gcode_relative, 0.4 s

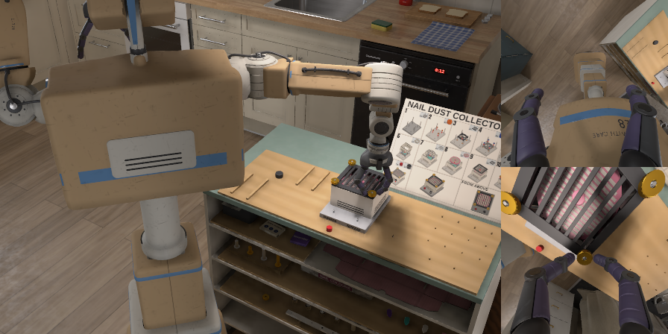R 41 -632 129, -1 1 -100, -17 -98 0, 28, tips 0 -23 146, 0 22 147. L 275 72 558, 0 0 -100, 0 -100 0, 126, tips 0 75 146, 0 -74 147. Base. Camera -1206 6 1148, 81 -17 -56, -22 -97 -2

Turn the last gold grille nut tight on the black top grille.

T1 G91 G1 X0.2 Y0.1 Z0.4 A0.1 B0.0 C12.0 S31.7
T1 M100 (index) 0.0 -0.9 -0.1
